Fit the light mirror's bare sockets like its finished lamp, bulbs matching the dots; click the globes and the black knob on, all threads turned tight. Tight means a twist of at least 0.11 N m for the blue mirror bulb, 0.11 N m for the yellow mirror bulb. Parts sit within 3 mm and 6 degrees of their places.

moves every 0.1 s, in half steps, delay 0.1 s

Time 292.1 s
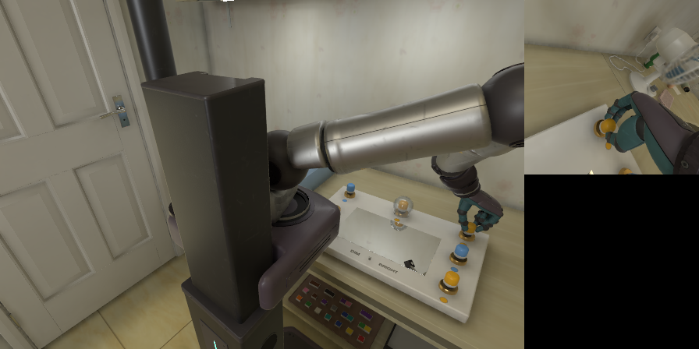C530 R639636399500600500598500481015t508531623i524561625m506562624r490543556l478541551e583532337

R498498504500552500500t518523492m500494498
R499498506t517520493i497490496m500497498
Rt516517495i498491497m500499500
Rt515516495i498490497
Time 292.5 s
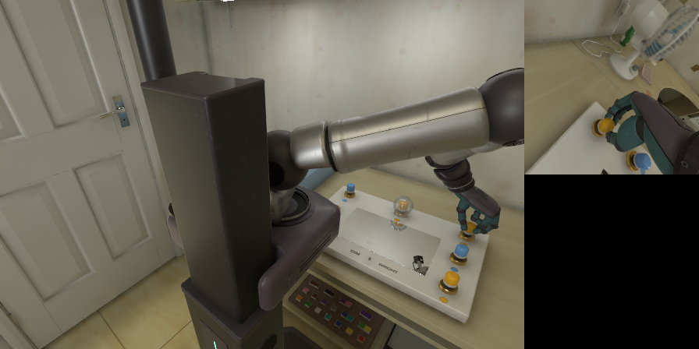C530 R639636399500600500586500449013t508532623i524563625m506559623r490543556l478541551e586534343

Rt516516495m500499500
Rt515515495
Rt510510498i498493498
Rt502502500i500498500m500499500
R502496508t500498500i500502500m500501500
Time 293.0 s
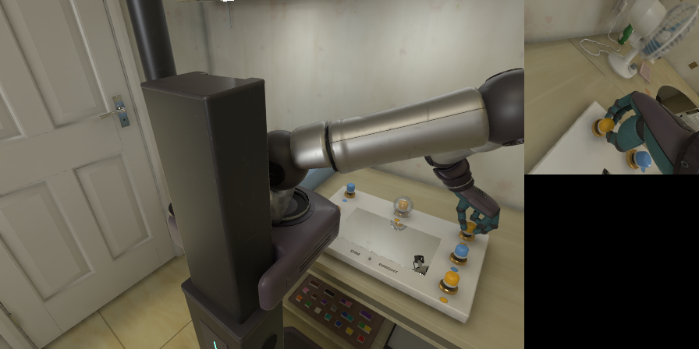C530 R639636399500600500586500448014t507532623i524563626m506559624r490543556l478541551e586535344

Rt501497500i500504500m500504500
R499488506t503494500i500507500m500507500r500499501l500500501
R498468504t507491501i500507500m500511501r500498504l500500503
R495438504500496500500t507492501m500510501l500499503
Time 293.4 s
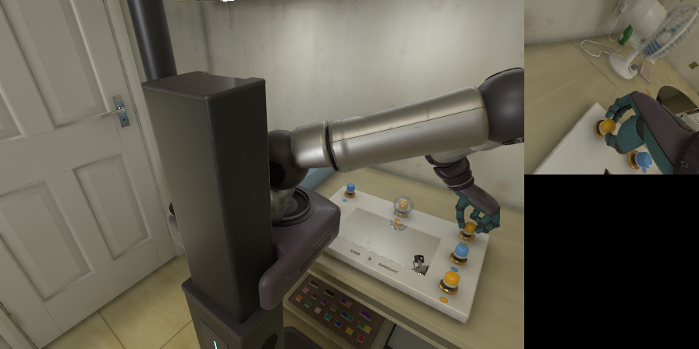C530 R639635400500600500586500449025t508527623i524569626m506565624r490542556l478541552e586534344

R486404508500486500500t505496501m501505501r500499506l501498505e468440484
R472384521500476500500t502500500r500499505l500499503e457426479
R449382543500466500500t501501500m500499500r500499504l500500503e452424483
R428396563500462500500r500500502l500500502e457430495
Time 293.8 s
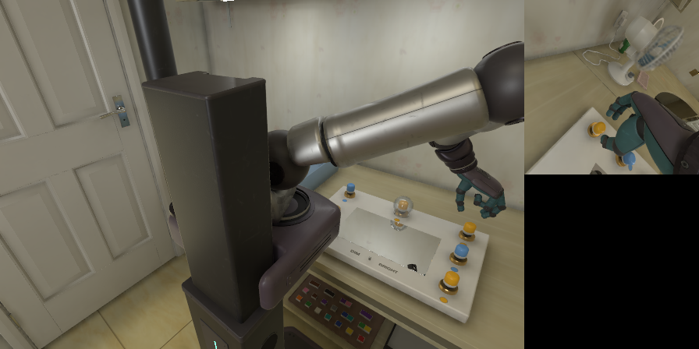C530 R636618403500600500591500458036t514521624i524572625m506572625r490540564l478540557e580523341

R408420580500458500500r500500502e467442507
R398444590500458500500r500500502l501500501e478456520
R388466596500458500500l501500501e490468531
R386482599500458500500e500480541
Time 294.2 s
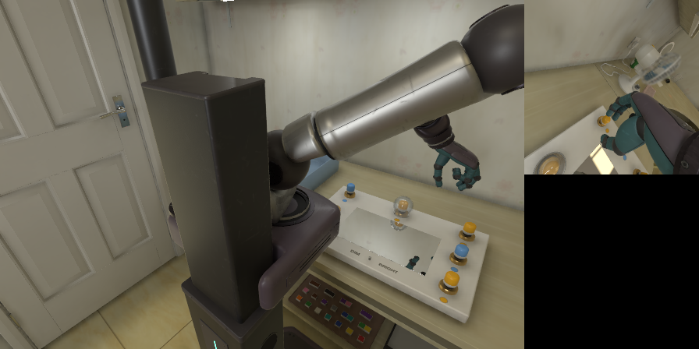C530 R624608415500600500597500476035t515522624i524572625m506572625r490540566l479540558e576516342

R384492603500458500500l500499501e508488548
R384496603500458500500e513494555
R382498602500458500500e516498562
R383498600500458500500e515502568
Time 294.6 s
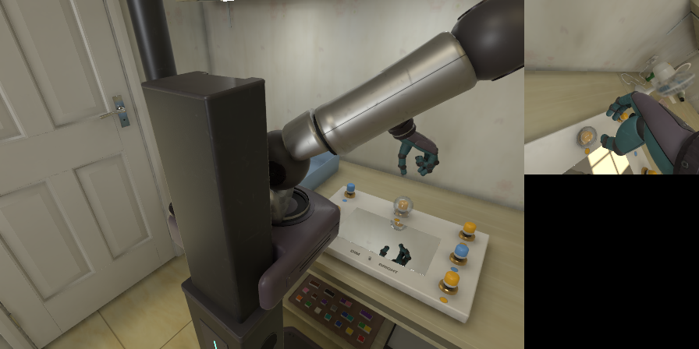C530 R606607431501600500600499500035t515522624i524572625m506572625r490540566l479539560e577513349

R383498600500458500500e516504575
R383500600501458503500e515506581
R384498603501458503500e513508587
R384500603502458501500e511512593
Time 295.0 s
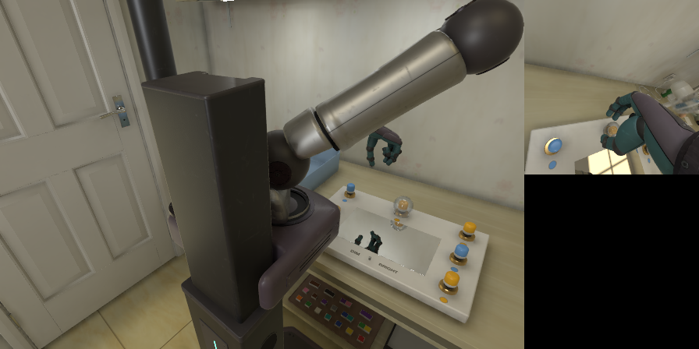C530 R585607450500600500597500525035t515522624i524572625m506572625r490540566l478539560e580514365

R384498603500458500500e506514597
R383498600500458500500e502516599
R383498600500458500500e499518602
R383500600502458501500e493520604
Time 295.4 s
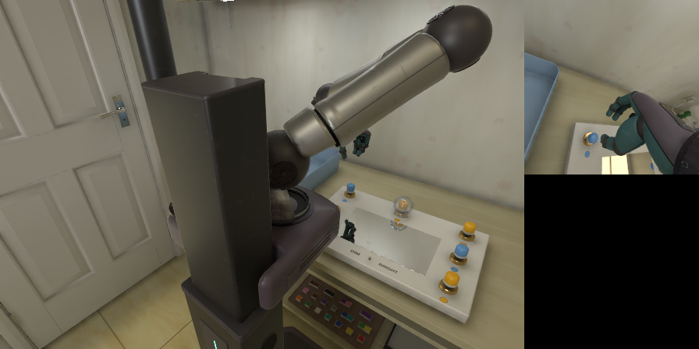C530 R569607464500600499590500545035t515522624i524572625m506572625r490540566l478539560e581515377

R384500603502458501500e488522605
R385500601502458501500e481524604
R385498601500458500500e477526604
R385498601500458500500e474528600
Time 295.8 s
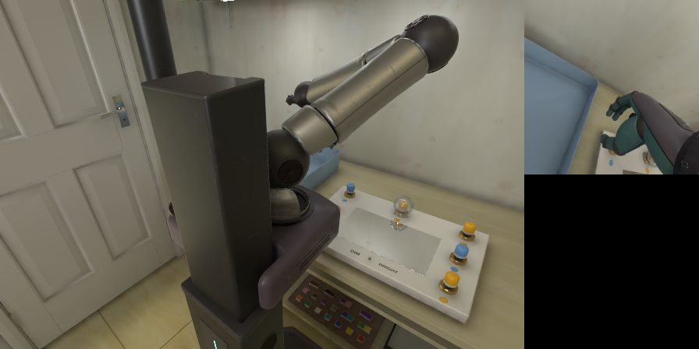C530 R549607483500600500575500566035t515522624i524572625m506572625r490540566l478539560e578520398

R385498601500458500500e467530601
R385500601502458501500e462532598
R385498601502458501500e457534595
R383498600502458501500e453536593
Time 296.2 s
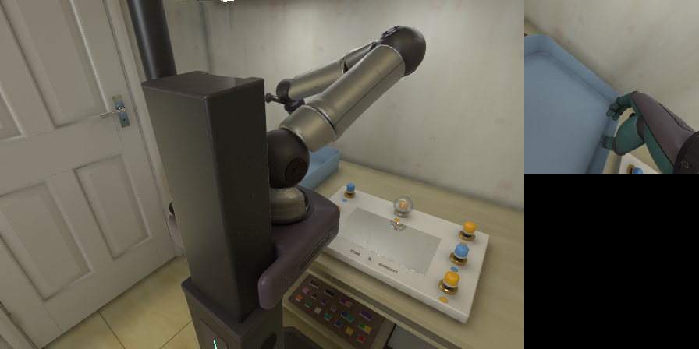C530 R533607498500600499560500580035t515522624i524572625m506572625r490540566l478539560e574523410

R383498600502456501500e448538590
R386500599502458501500e443538587
R386500599502458501500e439544585
R387502597502458501500e434546582
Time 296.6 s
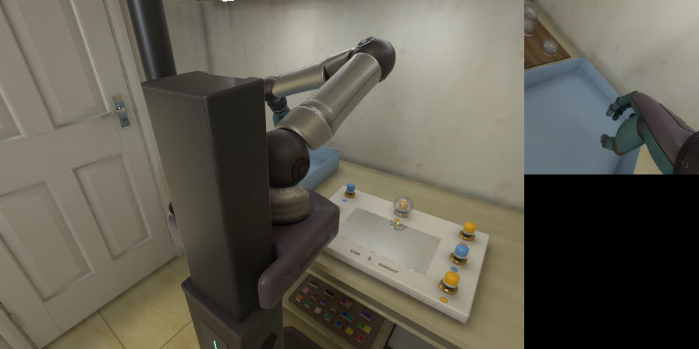C530 R512607516500600499537501593035t515522624i524572625m506572625r490540566l478539560e564531428

R390506597502458501500e429548579
R399512588503462499500e431550571
R421520568503472499500
R445524545502482501500
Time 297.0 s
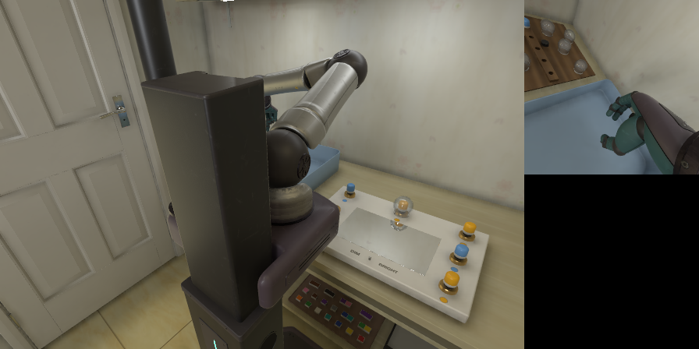C530 R497609530500600499518501598035t515522624i524572625m506572625r490540566l478539560e555536438

R471518523
R488508509502496501500
hold
hold
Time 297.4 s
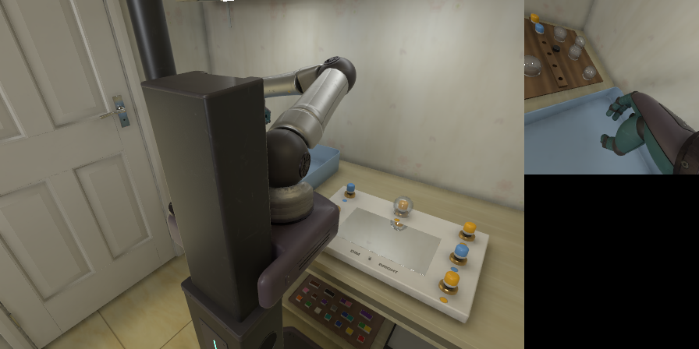C530 R492612534500600500513500599035t515522624i524572625m506572625r490540566l478539560e550541442

hold
hold
hold
R502498496
R503498495
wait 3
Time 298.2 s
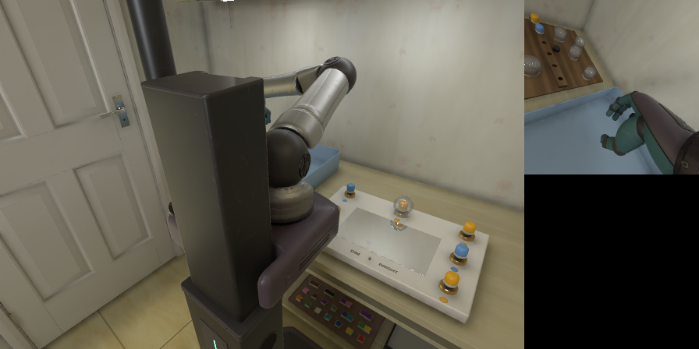C530 R492612534500600500513500599035t515522624i524572625m506572625r490540566l478539560e551541442

hold
B500503500
B500509500
B500517500
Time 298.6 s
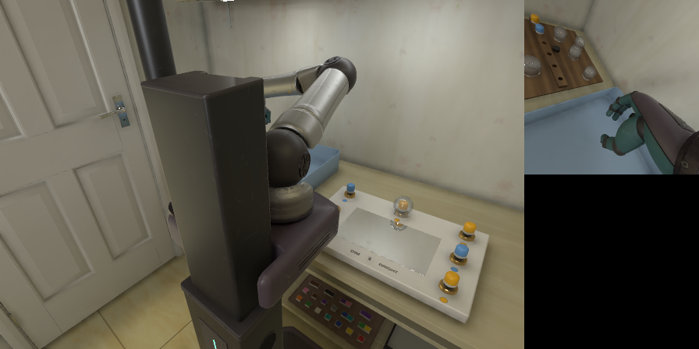C530 R492611534500600500513500599035t515522624i524572625m506572625r490540566l478539560e550541442

B500525500
B500532499
B499539499
B499546499
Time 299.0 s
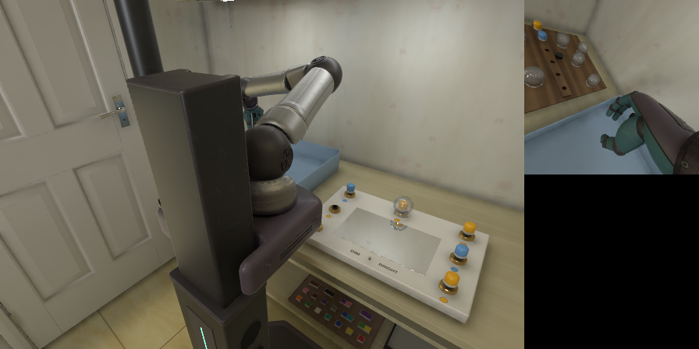C530 R481612544500600500513500599035t515522624i524572625m506572625r490540566l478539560e539541452

B500552499
B500556499
B499559500
B499562500
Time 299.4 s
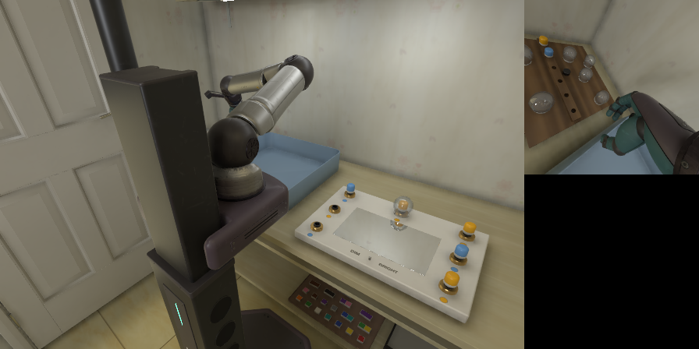C530 R466612558500600500513500599035t515522624i524572625m506572625r490540566l478539560e526541463

B500564499
B500565499
B500564499
B499563499
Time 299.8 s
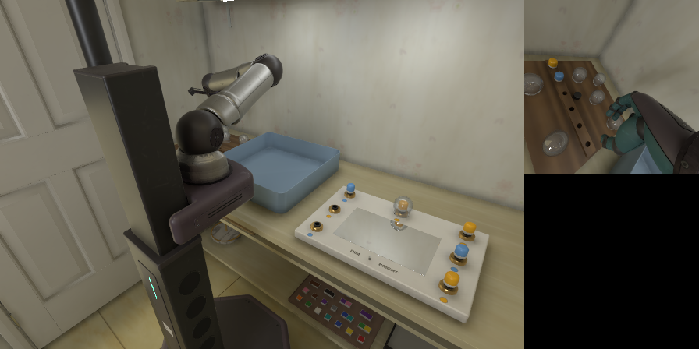C530 R444612576500600500513500599035t515522624i524572625m506572625r490540566l478539560e505541482

B499560499
B499557499
B500553499
B500547499
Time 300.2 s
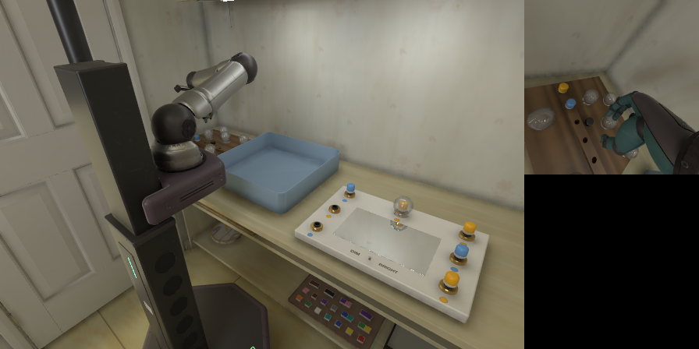C530 R425612593500600500513500599035t515522624i524572625m506572625r490540566l478539560e485541499

B500541500
B500534500
B500527500
B499519500
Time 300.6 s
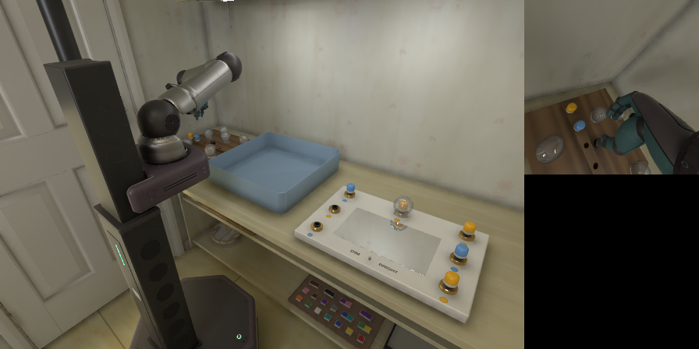C530 R412612605500600500514500599035t515522624i524572625m506572625r490540566l478539560e471541511

B499512500
hold
hold
hold
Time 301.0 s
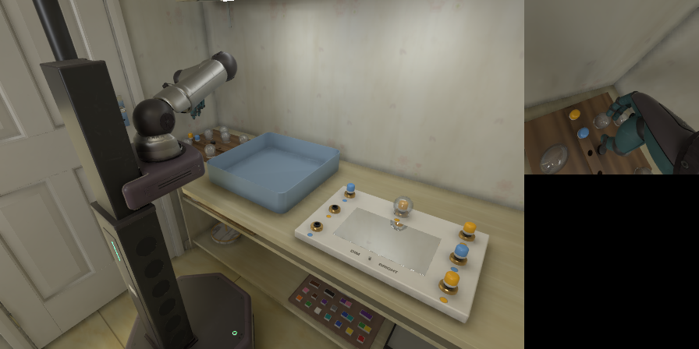C530 R408612607500600500514500599035t515522624i524572625m506572625r490540566l478539560e466541515

hold
hold
R495522497
R490550497
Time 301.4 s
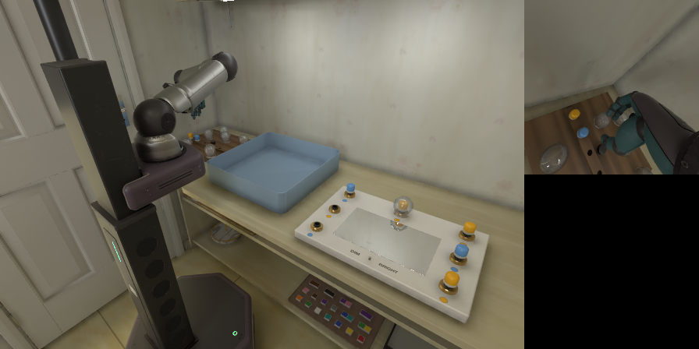C530 R409612607500600500514500599035t515522624i524572625m506572625r490540566l478539560e466541515

R483588498500498500500
R479614500
R482624499e483572523
R488616498
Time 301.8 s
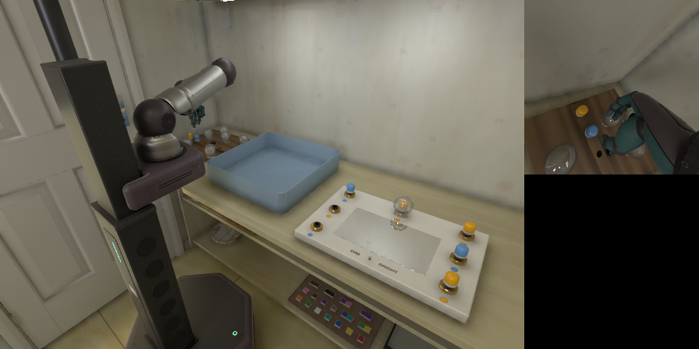C530 R406628608500600500513500599035t515522624i524572625m506572625r490540566l478539560e463549518

R493590496
R497564496
R499534497
hold
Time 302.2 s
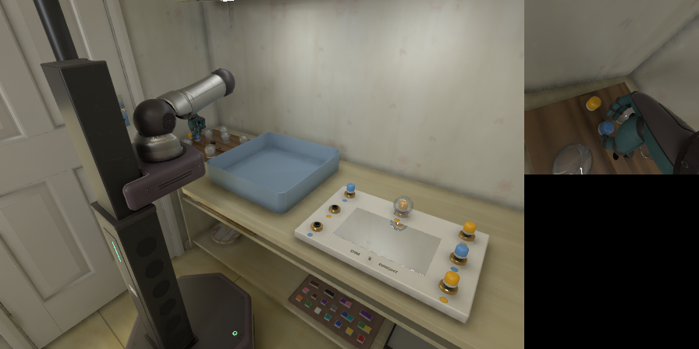C530 R405640608500600500513500599035t515522624i524572625m506572625r490540566l478539560e462555520

hold
hold
hold
Rt500505500i500495500m500495500
hold
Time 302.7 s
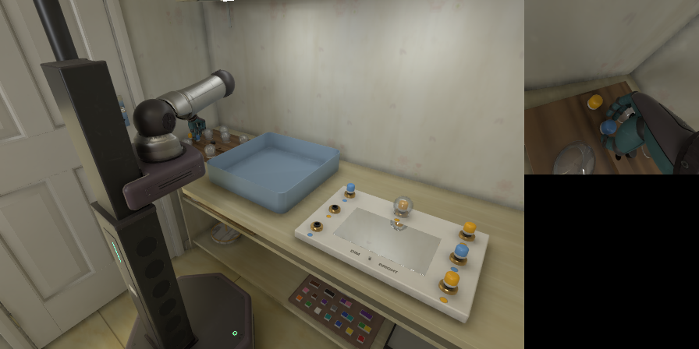C530 R405641608500600500513500599035t515522624i524572625m506572625r490540566l478539560e462556520

Ri500495500m500495500
Rt500504500i500495500m500495500
Ri500495500m500495500
Rt500504500i500494500m500495500
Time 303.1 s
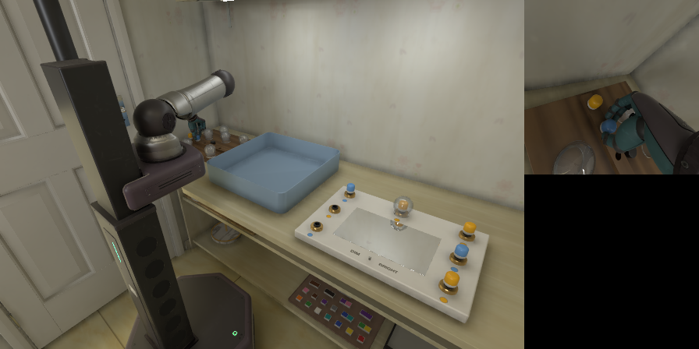C530 R405641608500600500513500599022t515527624i524565626m506565625r490540566l478539560e462556520

Rt500499500i500494500m500501500
Rt500501500i500498500m500499500
Rt501510498i499497499m500495498r500500499l500500499
Rt502517495i499494497m500492497r500500497l501500497
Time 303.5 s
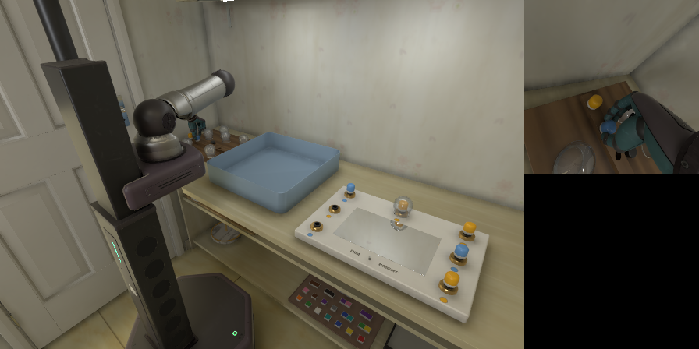C530 R405641608500600500513500599021t515526625i524561626m506564626r490540566l478539560e462556520

R499500497t502515496i499494498
Rt501515496i499493498r500500497l501501497e486476504
Rm500492497r500500497l501501497e468446508
Ri498493497r500500497e454426509
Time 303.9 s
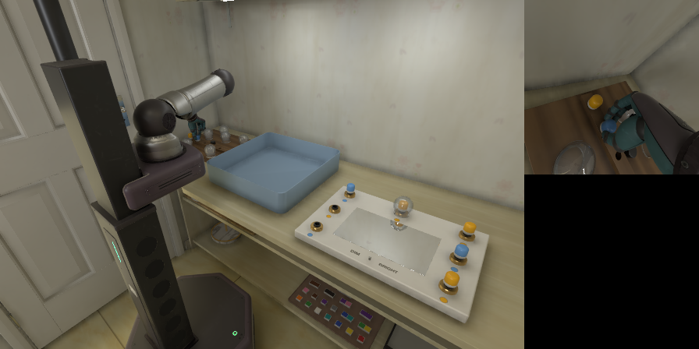C530 R405642607500600500513500599018t515529624i524561626m506563625r490540563l479539556e461556520

Rr500500497l500500498e442420509
Re437422506
Ri499493498r500501497l500500498e431428505
Rt502517495l500501498e427434503
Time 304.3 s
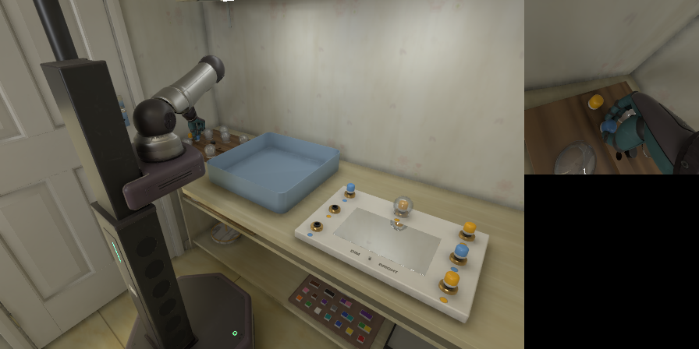C530 R405642607500600500513500599018t515529624i523561625m506563625r490540559l479540553e453543522

Rt502519494i499491497m499491496e424440501
Rt502521493i498490497m499490496r499501499l500501499e422448500
Rl500501499e422456500
R503496499r500501499e441470499
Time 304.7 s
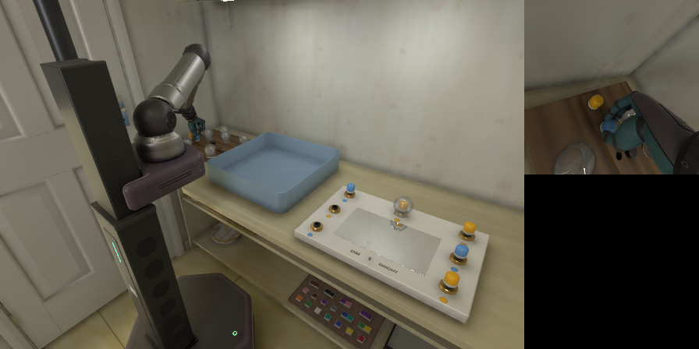C530 R405642607500600500513500599017t515529624i524561625m506563625r490541557l479541551e442533522

R503494499r500501499
R501484498
R499472497
R500458496
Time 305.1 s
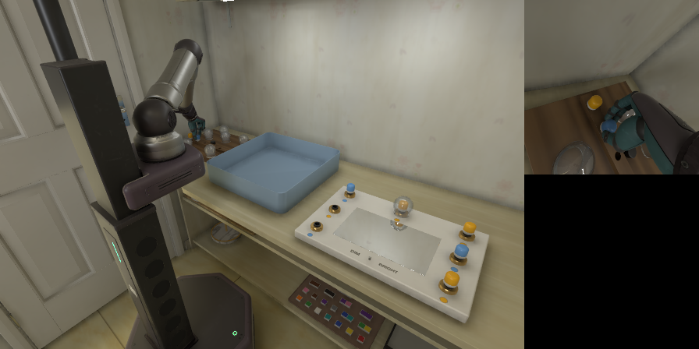C530 R405640608500600500513500599017t515529624i524561625m506563625r490542556l478542551e435528522

R503446495500498500500
R510426485500494500500
R519406469500490500500
R538400443500486500500
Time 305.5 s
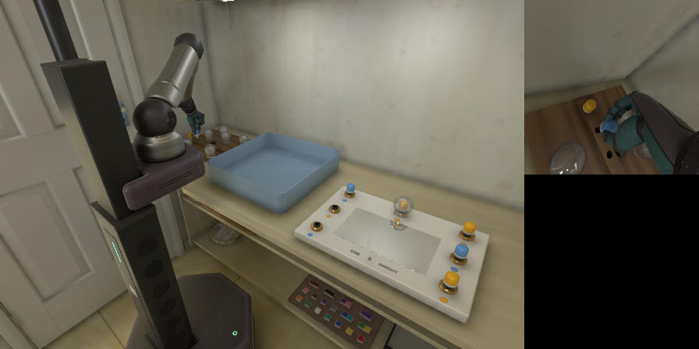C530 R406630606500600500510500599017t515529624i524561625m506563625r490542556l478542551e438521517

R554408418500484500500
R570430395500482500500e553406413
R579452381500482500500
R583472374500482500500
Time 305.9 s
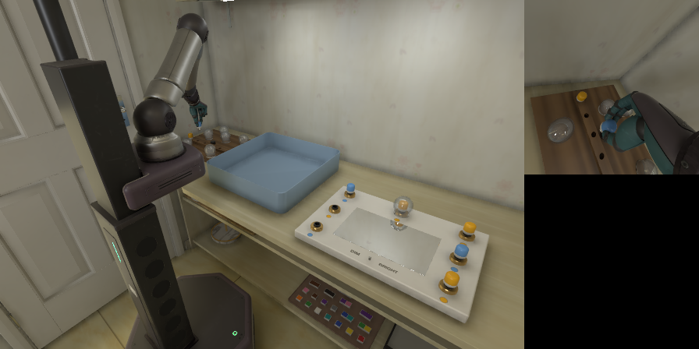C530 R414618594500600500502500600017t515530624i524561625m506563625r490542556l478542551e445510508

R587486372500482500500
R586496369497482501500
R586500369497482501500e558460411
R585502367497482501500e585478403
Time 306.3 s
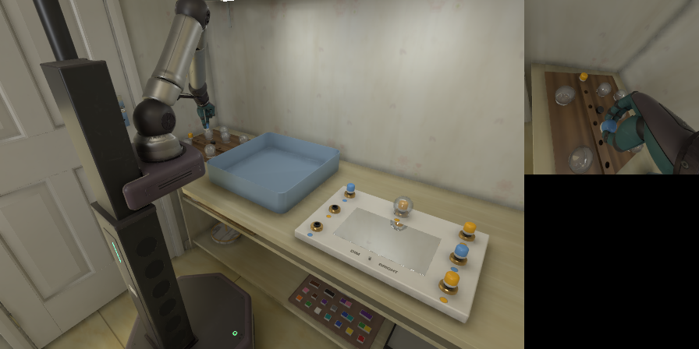C530 R430615572500600501491500600017t515530624i524561625m506563625r490542556l478542551e453496490

R585502367499482502500e599488395
R585502367500480500500
R586500369500480500500
R586500369500482500500
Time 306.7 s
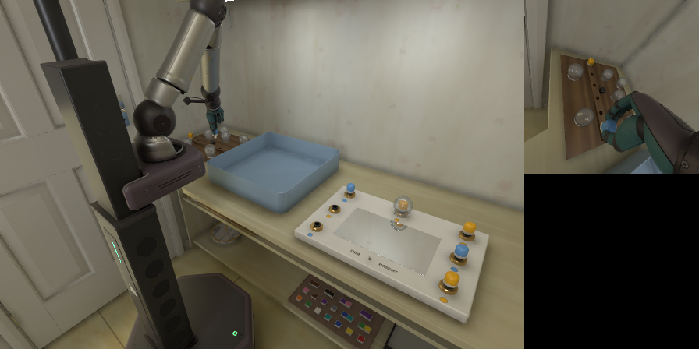C530 R442615554500600500482500598017t515530624i524561625m506563625r490542556l478542551e465495477

R588500370500482500500
R588500370499482502500e518484389
R588500370497482501500e501480400
R585500371498482499500e488480409
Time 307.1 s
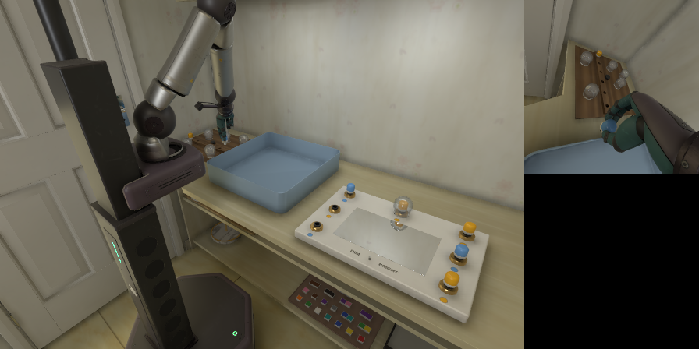C530 R456616534500600501472499596017t515530624i524561625m506563625r490542556l478542551e474494458

R585500371500482500500e485482416
R585500371500482500500
R585500371499482502500
R585500371498482499500t501520493r500501499
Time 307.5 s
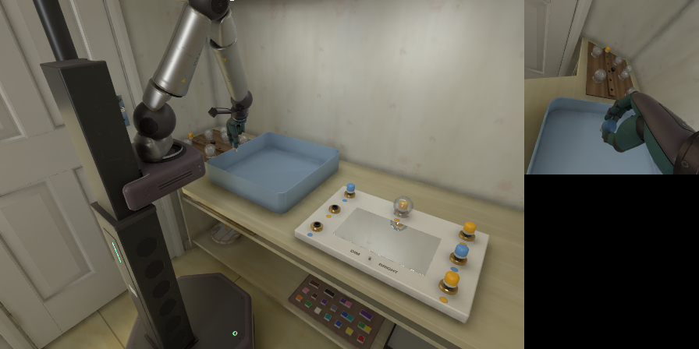C530 R470616514500600501463499593017t515530624i524561625m506563625r490542556l478542551e472491443

R585500371498482499500
R585500371498482499500
R587500372499482502500
R587500372499482502500
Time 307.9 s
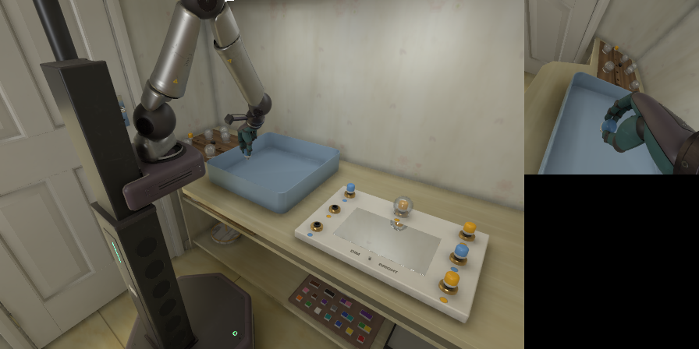C530 R485616491500600501452499588017t515530624i524561625m506563625r490543556l478542551e470491431

R587500372497480501500
R585500371498480499500
R585500371498482499500
R585500371498482499500
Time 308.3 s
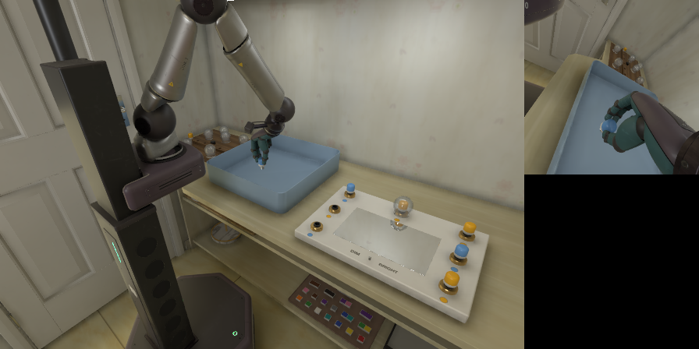C530 R499616471500600501443500582017t515530624i524561625m506563625r490543556l478542551e472494424

R585500371498482499500e527530467
R585500371497482501500
R584500373499482502500
R584500373500482500500
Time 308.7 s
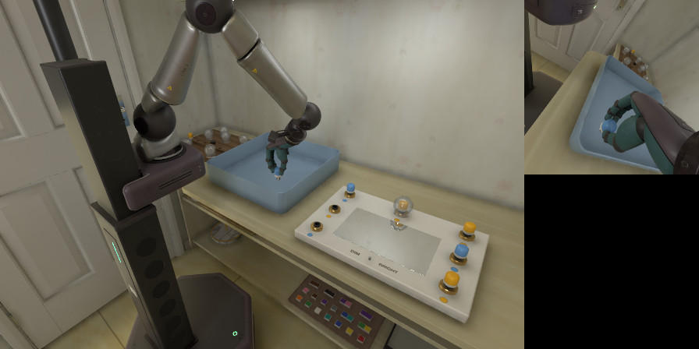C530 R513616450500600500435500576017t515530624i524561625m506563625r490543556l478542551e477499418

R584504373500482500500
R584510373498482499500
R582520376498482499500
R577540385498482499500
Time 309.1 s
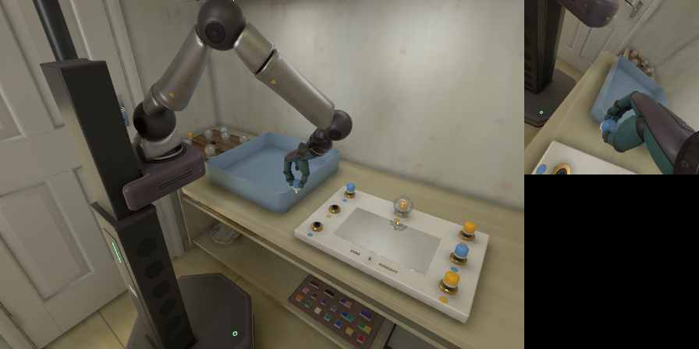C530 R527617430500600501428499569017t515530624i524561625m506563625r490543556l478542551e483508411

R569558396498482499500
R550568427498486499500
R529568456498490499500
R511550481
